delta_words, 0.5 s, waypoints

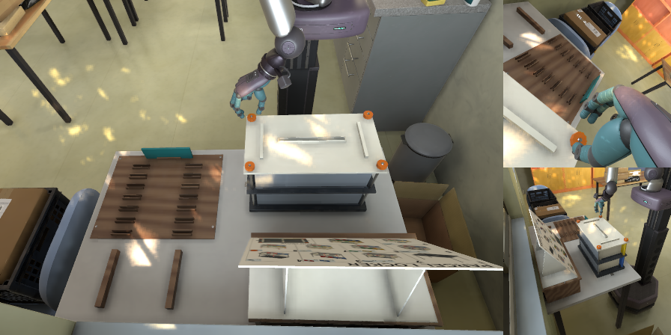R -42 630 650, -1 100 0, -100 -1 -9, 36, tips 15 21 125, 23 72 126, 7 72 125, -10 40 66, -22 39 59. Base. Camera 917, -5 82 57, 100 6 0

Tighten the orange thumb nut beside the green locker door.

R right 2 down 34 away 14 ccw 5t500500500i500500500m500501500r500500500l500500500 B500500500
